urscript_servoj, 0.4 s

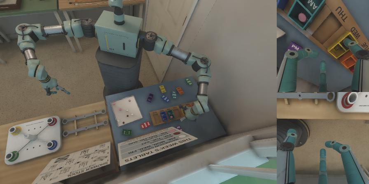R joints 96 65 -104 109 -120 97 -76, 443 -365 99, 0 0 -100, 1 -100 0, 62, tips 0 -85 146, 13 8 147, -14 8 147. L joints 79 81 -94 80 -115 89 164, 393 611 40, 0 0 -100, -98 -21 0, 59, tips 0 71 147, 18 -10 133, -18 -10 133. Torso joints 324. Base. Camera 759 252 959, -47 -4 -88, -22 97 7
servoj([1.6735, 1.1313, -1.8117, 1.9018, -2.0930, 1.6996, -1.3327]) # right
rq_move(144) # right
set_thumb([0.000, -0.085, 0.146]) # right
set_index([0.013, 0.008, 0.147]) # right
set_middle([-0.014, 0.008, 0.147]) # right
servoj([1.3808, 1.4212, -1.6467, 1.3998, -2.0126, 1.5524, 2.8705]) # left
rq_move(150) # left
set_thumb([0.000, 0.071, 0.147]) # left
set_index([0.018, -0.010, 0.133]) # left
set_middle([-0.018, -0.010, 0.133]) # left
set_torso([0.324])
set_base([0.000, 0.000, 0.0000])

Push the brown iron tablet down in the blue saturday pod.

rq_move(145) # right
servoj([1.4416, 1.4429, -1.6205, 1.4298, -2.0660, 1.6609, 2.8347]) # left
rq_move(149) # left
set_thumb([0.000, 0.072, 0.147]) # left
set_index([0.017, -0.010, 0.133]) # left
set_base([0.000, 0.000, -0.0004])
